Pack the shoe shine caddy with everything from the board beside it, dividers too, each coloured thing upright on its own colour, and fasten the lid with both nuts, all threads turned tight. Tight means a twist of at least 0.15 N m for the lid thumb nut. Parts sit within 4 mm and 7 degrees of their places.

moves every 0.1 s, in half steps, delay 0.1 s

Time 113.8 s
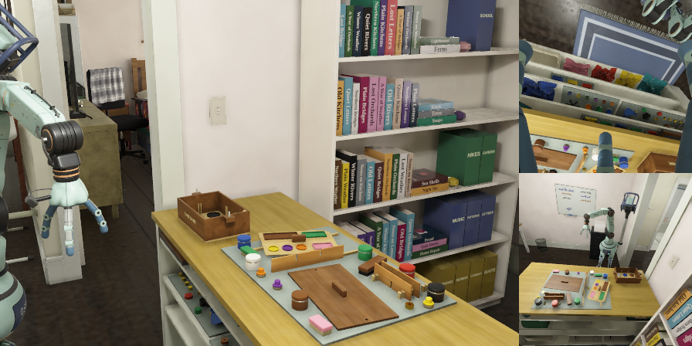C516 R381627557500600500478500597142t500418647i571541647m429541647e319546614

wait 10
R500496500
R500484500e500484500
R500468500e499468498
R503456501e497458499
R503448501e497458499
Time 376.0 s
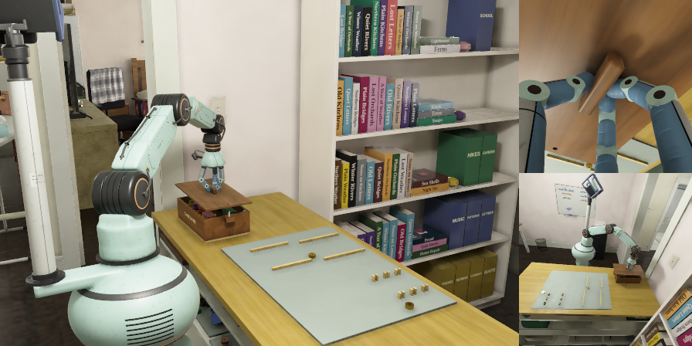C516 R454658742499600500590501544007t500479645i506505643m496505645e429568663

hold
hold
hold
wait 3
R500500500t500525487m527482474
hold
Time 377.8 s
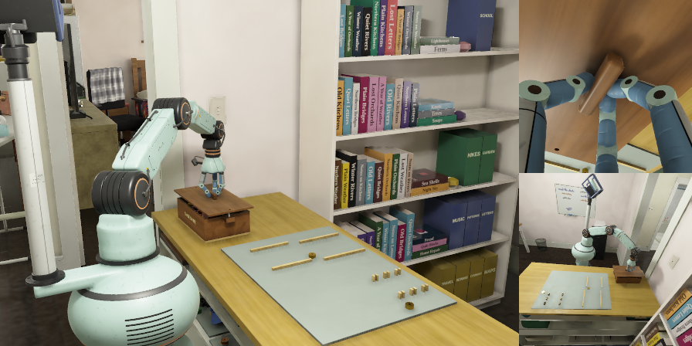C516 R454660742500600499588501547007t500479646i507505643m496505645e429570664

hold
hold
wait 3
R500494500
R500490500
R500490500
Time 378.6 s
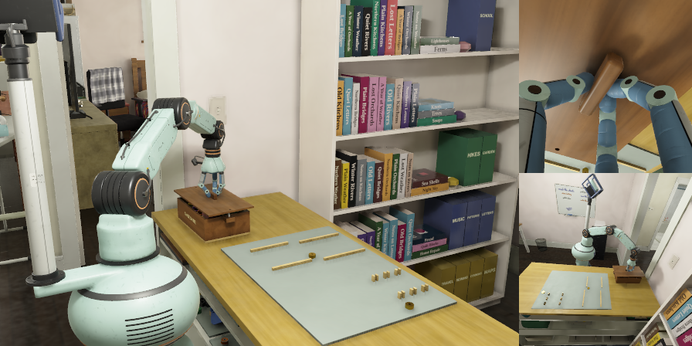C516 R454660742500600499588501547007t500479646i507505643m496505645e429569664

hold
hold
hold
R499500498501502502500
R499502498501504502500
R500504500m526481475
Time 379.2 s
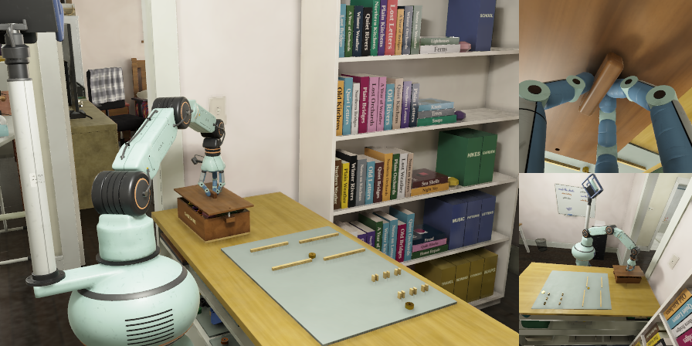C516 R454659742499600499589501546007t500479646i507505643m497505645e429569664

R500506500
R500508500
R500510500
R500510500
R500508500
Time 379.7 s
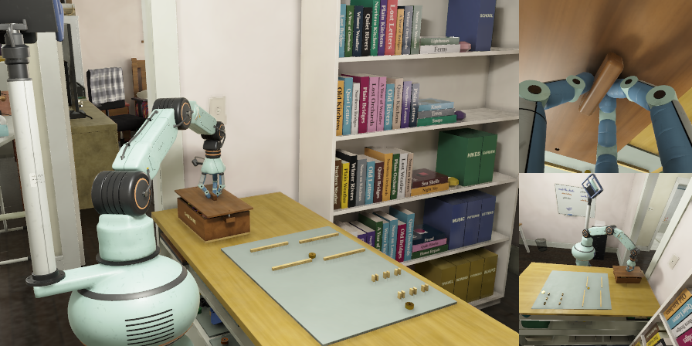C516 R454662742499600499589501545007t500479646i507505643m496505645e429570665

R499508498
R499508498
R500508500
R500508500
R500506500
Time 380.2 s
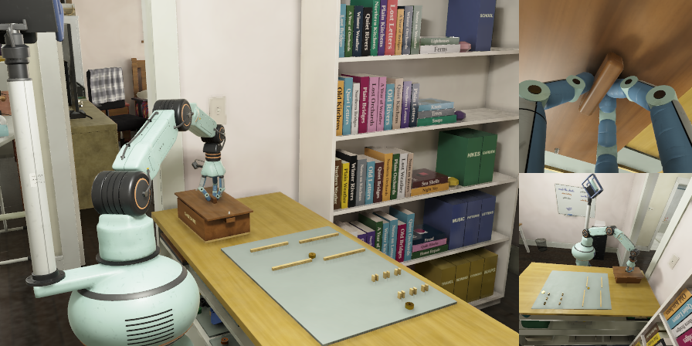C516 R454664742499600499589501545007t500479646i507505643m496505645e429571665

R500502500
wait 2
R500500500t500513494i487492491m514489489
Rt500499500i499500500m501500500
Rt500498500i502501500m498501500
Rt500496500i503502500m497502500
Rt500493500i509505501m489505500
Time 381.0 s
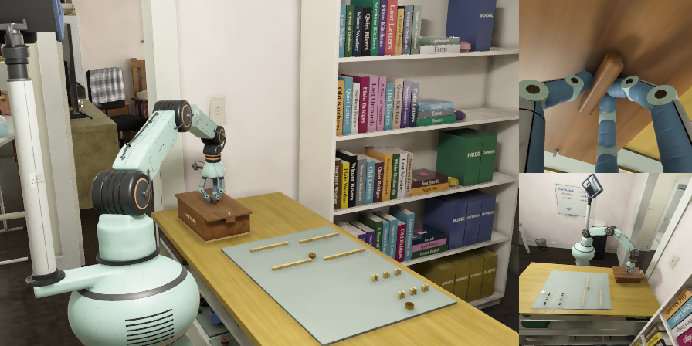C516 R454665742499600499589501545013t500476646i509506644m494507646e430572665

Rt500492500i510505502m485506500
Rt500496500i510505502
Rt500502501i507503502m491503501
Rt500506501
hold
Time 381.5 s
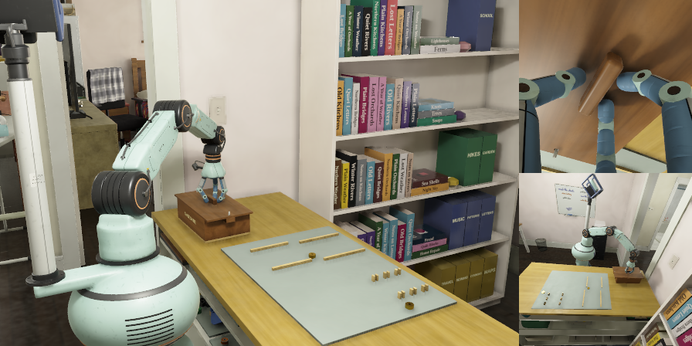C516 R454665742499600499589501545034t500471646i520512646m480512646e430572665

hold
Ri501500500
hold
R502484499
R506458495500498500500
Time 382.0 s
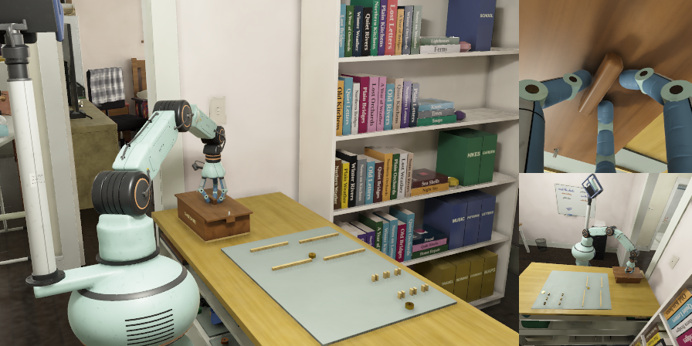C516 R454664742499600499589501545033t500475647i521512647m479512647e430571665

R522448479500490500500t500501500i499499500m501499500
R547462457500480500500
R568484441500472500500
R576502434500466500500
R577512431500464500500
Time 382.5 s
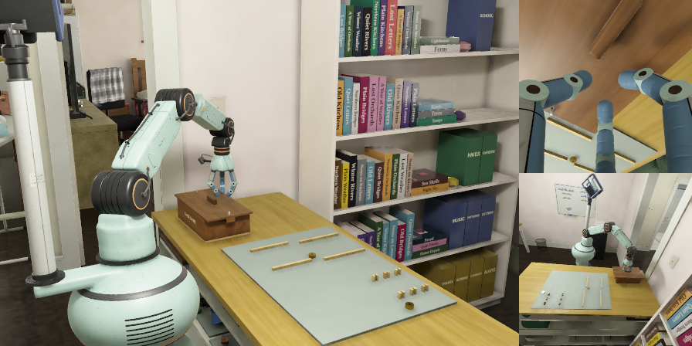C516 R470657728499600500576501565031t500476647i520512647m480511647e435560657

R577514431500464500500
R577514431500466500500
R577514431500466500500
R577516431499464498500
R577516431499464498500
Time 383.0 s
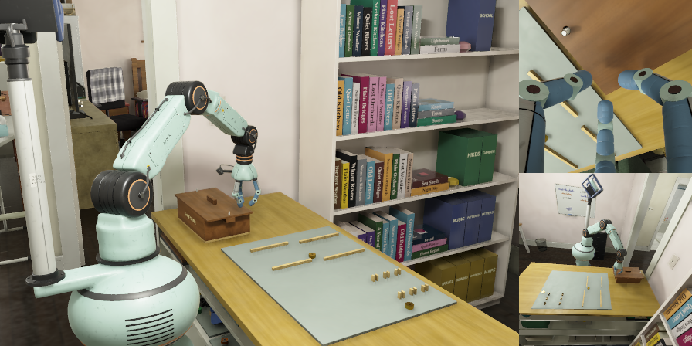C516 R490661709500600500551500586031t500476647i520512646m480511647e445555649

R578514430500464500500
R578514430500464500500
R577516433499466498500
R576514434499466498500
R576514434500464500500
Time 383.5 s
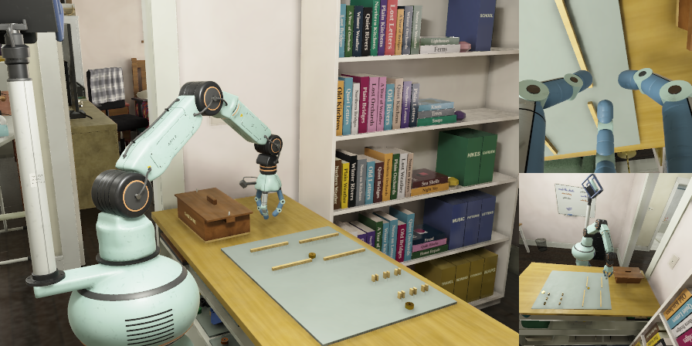C516 R510664692500600500523500597031t500476647i520512646m480511647e457555642

R577514431500464500500
R577514431499466498500
R577516431499466498500
R576516434502466499500
R575518436502466499500
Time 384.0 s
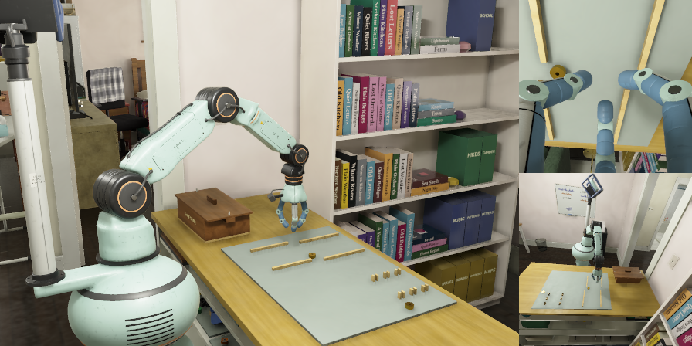C516 R531669673500600501490499600031t500476647i520512646m480511647e469560633

R564526443499470498500
R549542457499478498500
R528550474499486498500
R514552487
R504538498
